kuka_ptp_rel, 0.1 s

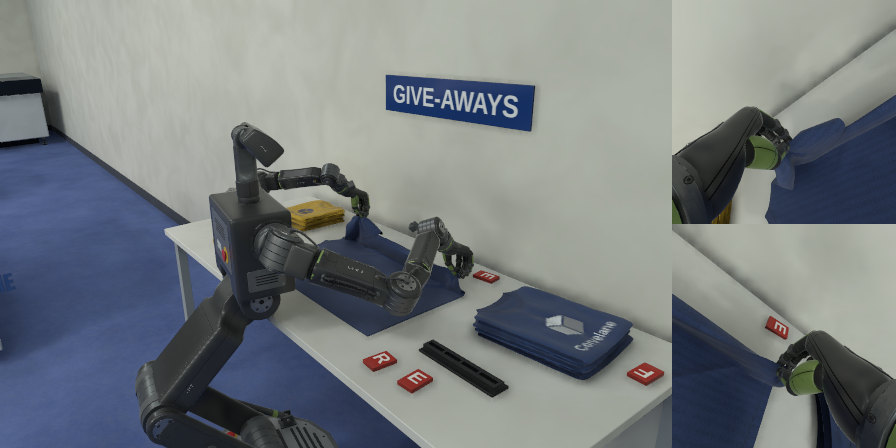R joints 65 32 -57 87 -138 70 -145, 631 -147 77, 11 2 -99, 98 19 11, 0, tips 17 48 121, 22 59 126, 5 55 124, -12 50 122, -28 51 109. L joints 81 67 -73 111 -126 74 -123, 532 328 143, 10 1 -99, -97 -20 -10, 0, tips 16 -53 119, 23 -60 126, 3 -55 124, -12 -52 121, -27 -54 110. Torso joints 338. Base. Camera -341 -1462 828, 37 87 -34, 91 -41 -3

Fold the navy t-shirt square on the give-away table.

R: PTP_REL {A1 -0.62, A2 0.85, A3 0.01, A4 1.62, A5 -0.35, A6 0.06, A7 0.74}
L: PTP_REL {A1 -0.45, A2 1.21, A3 0.03, A4 2.20, A5 -0.27, A6 0.22, A7 1.10}
